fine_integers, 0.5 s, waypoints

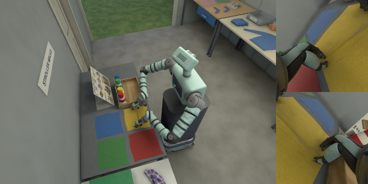R 463 -98 13, 1 0 -100, 100 -7 1, 35, tips 12 15 105, 17 66 105, 3 60 106. L 474 96 11, 0 0 -100, -100 6 0, 15, tips 13 -27 102, 17 -48 102, 4 -62 104. Base. Camera 565 791 1356, -10 -63 -77, -97 24 -7
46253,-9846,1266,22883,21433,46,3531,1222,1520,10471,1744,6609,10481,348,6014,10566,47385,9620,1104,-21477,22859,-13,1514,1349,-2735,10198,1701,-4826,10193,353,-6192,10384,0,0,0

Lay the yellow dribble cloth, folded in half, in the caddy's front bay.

46230,-9894,942,22915,21441,9,1233,1410,3584,9952,1744,5409,10281,343,5296,10311,47459,9596,698,-21478,22864,-3,0,1563,-5220,9248,1663,-2933,9588,350,-4534,10083,-2,9,0
